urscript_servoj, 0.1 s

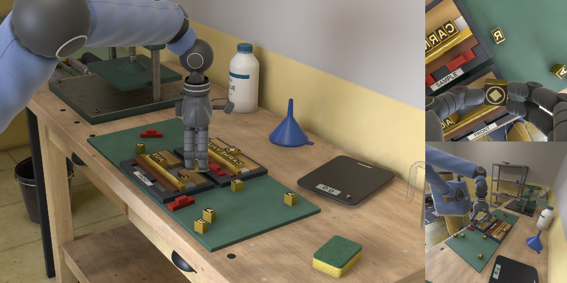R joints 8 136 -12 114 -68 40 -92, 490 -659 964, 0 -1 -100, -90 -43 1, 30, tips 0 -28 158, 15 25 160, -15 25 160. Torso joints 399. Base. Camera -680 -1281 1626, 81 41 -42, 45 -89 1
servoj([0.1359, 2.3726, -0.2035, 1.9865, -1.1882, 0.6900, -1.6022])
rq_move(204)
set_thumb([0.000, -0.028, 0.158])
set_index([0.015, 0.025, 0.160])
set_middle([-0.015, 0.025, 0.160])
set_torso([0.399])
set_base([0.000, 0.000, 0.0000])

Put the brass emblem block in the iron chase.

servoj([0.0597, 2.3638, -0.0995, 2.0174, -1.1481, 0.6812, -1.8279])
rq_move(229)
set_thumb([0.000, -0.017, 0.154])
set_index([0.015, 0.016, 0.157])
set_middle([-0.015, 0.017, 0.156])
set_base([0.000, 0.000, 0.0004])
